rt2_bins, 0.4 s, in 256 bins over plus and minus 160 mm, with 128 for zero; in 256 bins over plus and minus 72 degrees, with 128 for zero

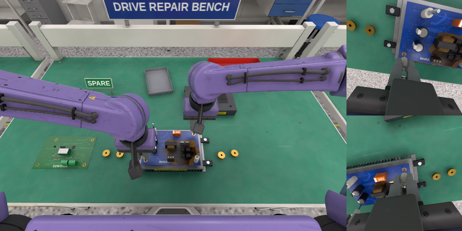R 395 -77 112, 0 0 -100, 0 -100 0, 14. L 295 93 111, 0 0 -100, 0 -100 0, 14. Base. Head 0 56. Camera 122 0 572, 57 0 -82, 0 -100 0

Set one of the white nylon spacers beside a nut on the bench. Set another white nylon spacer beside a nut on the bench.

0 129 111 166 128 128 128 232 139 138 168 128 128 128 233 128 128 128 128 128
